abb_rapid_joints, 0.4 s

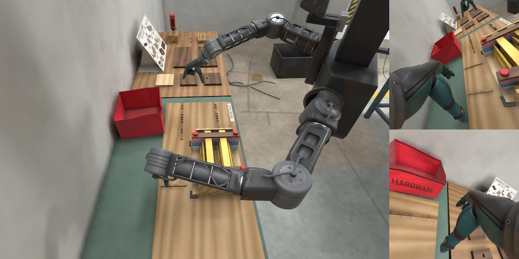R joints 103 14 -108 73 74 -58 62, 679 -5 969, 0 0 -100, 100 10 0, 72, tips 15 -12 123, 15 106 124, 6 44 74, -10 40 66. L joints 104 90 -103 78 120 -69 -57, 480 595 968, 0 0 -100, -77 64 0, 96, tips 15 12 123, 23 -104 125, 6 -106 125, -10 -40 66. Torso joints 281. Base. Camera 117 981 1698, 35 -62 -70, -88 -48 -1
T_ROB_R: MoveAbsJ [103.2,14.0,-108.5,73.1,74.2,-58.5,62.0], vmax, fine, tool0;
T_ROB_R: g_MoveTo 71.7;
T_ROB_R: Set_thumb [15.2,-11.8,123.0];
T_ROB_R: Set_index [15.1,105.7,123.7];
T_ROB_R: Set_middle [6.4,43.9,74.0];
T_ROB_R: Set_ring [-10.2,40.4,65.7];
T_ROB_L: MoveAbsJ [104.0,89.9,-102.8,78.2,120.4,-69.0,-57.0], vmax, fine, tool0;
T_ROB_L: g_MoveTo 96.0;
T_ROB_L: Set_thumb [15.1,12.2,123.0];
T_ROB_L: Set_index [23.4,-104.4,124.8];
T_ROB_L: Set_middle [5.8,-106.1,125.3];
T_ROB_L: Set_ring [-10.1,-40.2,66.2];
Set_torso [281.4];
Set_base [0.0,0.0,0.0];

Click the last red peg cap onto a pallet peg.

Stop;
